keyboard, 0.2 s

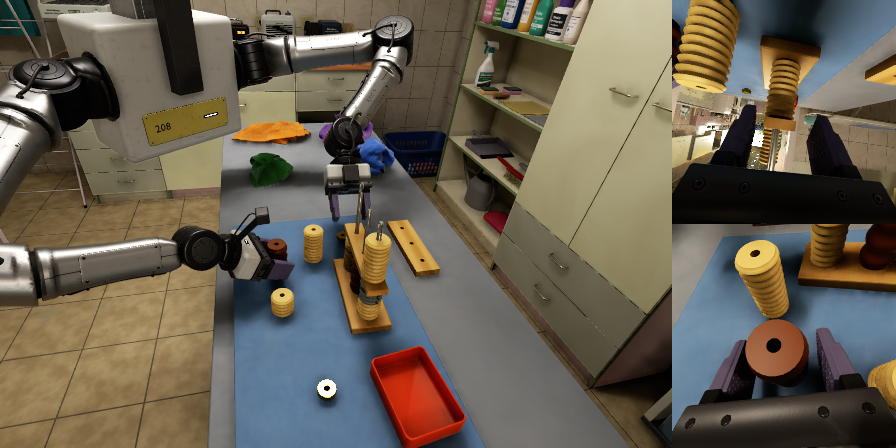R -94 505 572, 75 50 43, 49 0 -87, 62. L 54 431 645, 13 67 -73, 98 1 18, 54. Camera 553, 3 58 81, 100 -5 0

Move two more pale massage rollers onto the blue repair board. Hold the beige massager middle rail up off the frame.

R> r7
